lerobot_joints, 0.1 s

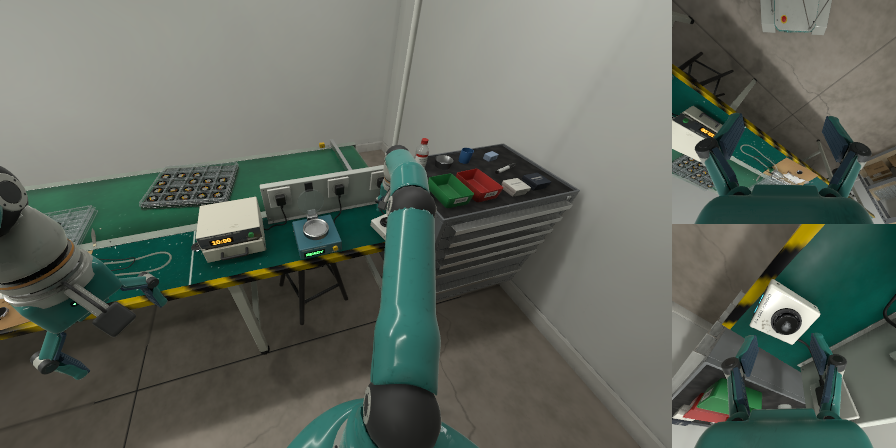R joints 67 43 44 -12 65 22, 274 -794 114, 1 -17 -99, 100 5 0, 67. L joints -45 39 61 -14 95 45, 432 -72 368, 0 0 -100, 0 100 0, 96. Torso joints 494. Camera 100 -72 725, 35 -64 -69, -88 -48 0
{"right_j1.pos": 67.0, "right_j2.pos": 43.4, "right_j3.pos": 43.9, "right_j4.pos": -11.6, "right_j5.pos": 65.3, "right_j6.pos": 22.3, "right_grip.pos": 70, "left_j1.pos": -44.7, "left_j2.pos": 38.7, "left_j3.pos": 61.1, "left_j4.pos": -14.1, "left_j5.pos": 94.5, "left_j6.pos": 45.5, "left_grip.pos": 100, "t1.pos": 493.9}

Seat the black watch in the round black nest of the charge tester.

{"right_j1.pos": 66.5, "right_j2.pos": 35.9, "right_j3.pos": 54.7, "right_j4.pos": -12.2, "right_j5.pos": 62.7, "right_j6.pos": 23.5, "right_grip.pos": 73, "left_j1.pos": -44.7, "left_j2.pos": 38.7, "left_j3.pos": 61.1, "left_j4.pos": -14.1, "left_j5.pos": 94.5, "left_j6.pos": 45.5, "left_grip.pos": 100, "t1.pos": 493.7}
